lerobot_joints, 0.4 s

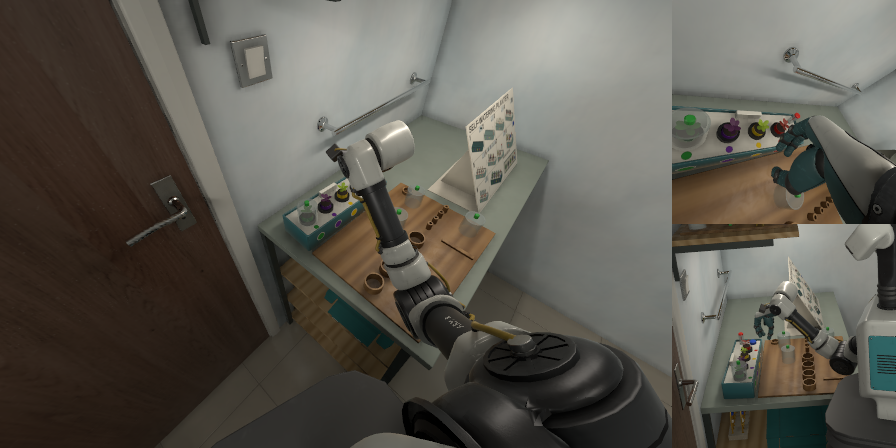R joints 31 21 111 6 -102 23, 524 -365 181, 4 -2 -100, 92 -39 4, 23, tips 15 28 124, 24 66 125, 6 66 125, -10 40 65, -22 39 59. Torso joints 324. Base. Head -28 45. Camera 88 -42 623, 59 -33 -74, -47 -88 2
{"j1.pos": 30.6, "j2.pos": 21.1, "j3.pos": 111.2, "j4.pos": 6.3, "j5.pos": -101.7, "j6.pos": 23.0, "grip.pos": 24, "thumb_x.pos": 15.0, "thumb_y.pos": 28.1, "thumb_z.pos": 123.9, "index_x.pos": 23.9, "index_y.pos": 65.8, "index_z.pos": 124.9, "middle_x.pos": 5.7, "middle_y.pos": 65.9, "middle_z.pos": 124.8, "ring_x.pos": -9.9, "ring_y.pos": 40.0, "ring_z.pos": 65.1, "little_x.pos": -21.7, "little_y.pos": 39.3, "little_z.pos": 59.3, "t1.pos": 324.4, "forward.pos": 0.0, "left.pos": 0.0, "turn_left.pos": 0.0, "pan.pos": -28.0, "tilt.pos": 45.1}

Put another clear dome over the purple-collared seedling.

{"j1.pos": 21.0, "j2.pos": 41.4, "j3.pos": 112.2, "j4.pos": 17.2, "j5.pos": -96.8, "j6.pos": 43.3, "grip.pos": 24, "thumb_x.pos": 15.0, "thumb_y.pos": 28.2, "thumb_z.pos": 123.9, "index_x.pos": 23.9, "index_y.pos": 65.7, "index_z.pos": 124.8, "middle_x.pos": 5.7, "middle_y.pos": 66.7, "middle_z.pos": 124.8, "ring_x.pos": -9.9, "ring_y.pos": 40.0, "ring_z.pos": 66.0, "little_x.pos": -21.6, "little_y.pos": 39.3, "little_z.pos": 59.3, "t1.pos": 324.4, "forward.pos": 0.1, "left.pos": 0.1, "turn_left.pos": 0.0, "pan.pos": -28.0, "tilt.pos": 45.1}
